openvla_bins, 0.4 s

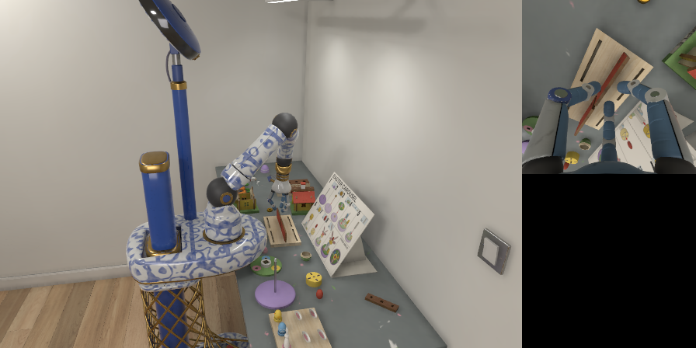R 89 159 1829, -6 92 39, 99 0 15, 30, tips 0 -23 147, 20 11 147, -20 12 146. Base. Camera 953, -1 -92 -39

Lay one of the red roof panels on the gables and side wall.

129 132 130 127 128 128 54 128 128 128 128 128 128 128 128 128 128 128 128
